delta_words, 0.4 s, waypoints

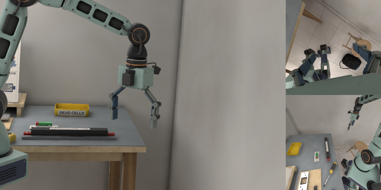R -6 412 1436, 0 100 0, 83 0 -56, 138. Base. Camera 566, 1 22 98, 100 -6 0

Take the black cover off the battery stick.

R left 29 down 4 away 36 cw 6 close 40 B500500500
